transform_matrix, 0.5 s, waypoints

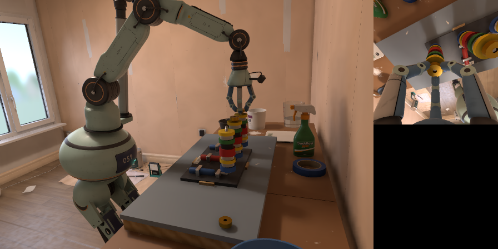R 531 116 1000, 0 1 -100, -79 -61 0, 25, tips 0 -21 146, 17 10 146, -19 10 146. Base. Camera 713 -818 1196, -39 88 -25, 92 38 -8
matrix: 0.607 -0.795 -0.004 0.531 -0.795 -0.607 0.008 0.116 -0.008 -0.002 -1.000 1.000; gripper: 0.025; thumb: 0.000 -0.021 0.146; index: 0.017 0.010 0.146; middle: -0.019 0.010 0.146
base: 0.000 0.000 0.000

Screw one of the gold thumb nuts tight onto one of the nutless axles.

matrix: 0.434 -0.901 0.000 0.531 -0.901 -0.434 0.006 0.116 -0.006 -0.003 -1.000 1.001; gripper: 0.038; thumb: 0.000 -0.029 0.147; index: 0.023 0.014 0.146; middle: -0.024 0.013 0.146
